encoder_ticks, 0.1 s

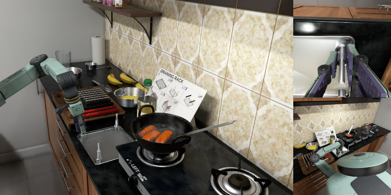R joints -31 109 77 116 80 93 91, 634 -208 55, 21 1 -98, -5 100 0, 14. Torso joints 573. Base. Camera 364 -1334 699, 43 81 -39, 89 -46 4
1690,3286,2925,3367,2953,3101,3080,14,573,0,0,2048

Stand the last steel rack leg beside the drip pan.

1691,3286,2925,3367,2953,3101,3080,8,573,0,0,2048
